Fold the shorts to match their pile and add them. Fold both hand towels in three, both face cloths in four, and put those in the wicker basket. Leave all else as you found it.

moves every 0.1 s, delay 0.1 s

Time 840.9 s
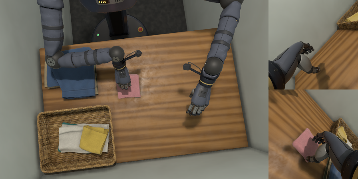C584 R490768293499600508525508403065t515507624i521587625m504587625r487588621l472590609e405734311 L567735256492595470525531592069t515495624i521411625m504411625r487411622l472409609e606699367

R488472481493499498500 L480508501
R486475478494499498500 L480509501
R486476477494499499500 L481509501
R486476477495499499500 L481509501
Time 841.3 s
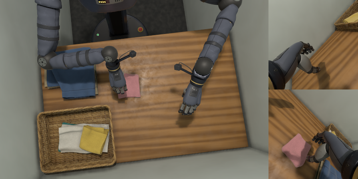C584 R484756284501600498527498404066t515507624i521587625m504587625r487588621l472590609e399728308 L559738257492595470524531592069t515495624i521411625m504411625r487411622l472409609e605701365

R486476477495499499500 L481509502
R485477477496499499500 L481509502
R485477477496499498500e483484498 L481509501e496504492
R485477476496499498500 L481509501500499500500
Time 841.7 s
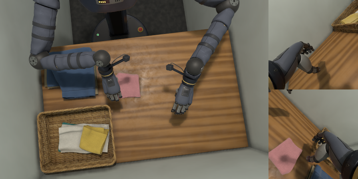C584 R478746274503600492528491404066t515507624i521587625m504587625r487588621l472590609e392722307 L551742257492595470524531592069t515495624i521411625m504411625r487411622l472409609e603704363

R485477476496499499500 L481509501
R485478476496499499500 L481509502
R485477475496499499500 L481509502
R485477476496499499500 L481509501
